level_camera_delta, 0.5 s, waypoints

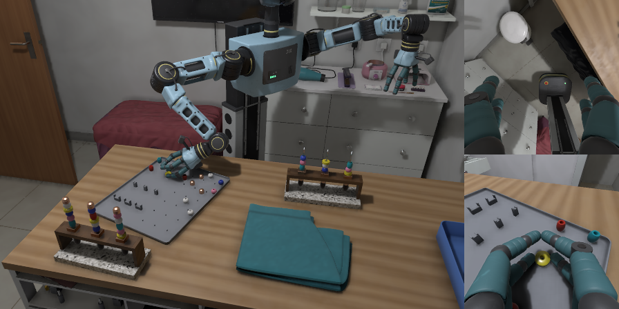R -244 775 1176, -88 47 -8, -9 0 100, 0, tips 19 -8 131, 19 7 131, -19 20 132, -19 -17 131. L 623 518 1343, 0 100 0, -78 0 -62, 112, tips 19 66 131, 19 -66 131, -19 -66 131, -19 66 131. Base. Camera 1657, 0 52 86, 100 0 0

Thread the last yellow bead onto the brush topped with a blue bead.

R501489498500500500500t500507497i500488494m500485495r500513495 L500500499500500500500 B500500500
